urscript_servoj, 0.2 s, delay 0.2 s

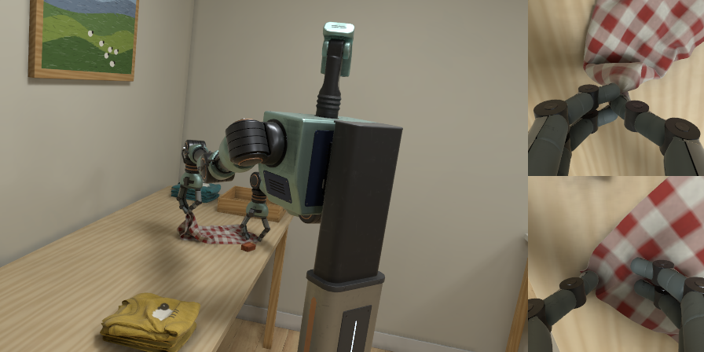R joints 31 -6 69 -5 -100 -38, 582 -188 16, 1 1 -100, 77 64 2, 32, tips 0 -26 145, 12 22 146, -12 25 146. L joints 61 -16 34 -8 -95 44, 666 70 120, 1 0 -100, -86 -51 -1, 0, tips 0 4 142, 12 -5 145, -12 -5 144. Torso joints 731. Base. Camera -957 931 646, 79 -58 -19, -57 -81 12
servoj([0.5443, -0.1035, 1.2108, -0.0814, -1.7395, -0.6590]) # right
rq_move(191) # right
set_thumb([0.000, -0.026, 0.145]) # right
set_index([0.012, 0.022, 0.146]) # right
set_middle([-0.012, 0.025, 0.146]) # right
servoj([1.0565, -0.2853, 0.5949, -0.1467, -1.6530, 0.7652]) # left
rq_move(255) # left
set_thumb([0.000, 0.004, 0.142]) # left
set_index([0.012, -0.005, 0.145]) # left
set_middle([-0.012, -0.005, 0.144]) # left
set_torso([0.731])
set_base([0.000, 0.000, 0.0000])

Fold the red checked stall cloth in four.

servoj([0.5459, -0.1025, 1.1926, -0.0832, -1.7345, -0.6572]) # right
rq_move(249) # right
set_thumb([0.000, -0.010, 0.140]) # right
set_index([0.012, 0.009, 0.143]) # right
set_middle([-0.012, 0.010, 0.143]) # right
set_thumb([0.000, -0.014, 0.132]) # left
set_index([0.012, 0.010, 0.137]) # left
set_middle([-0.012, 0.010, 0.137]) # left
set_base([0.000, 0.000, -0.0001])
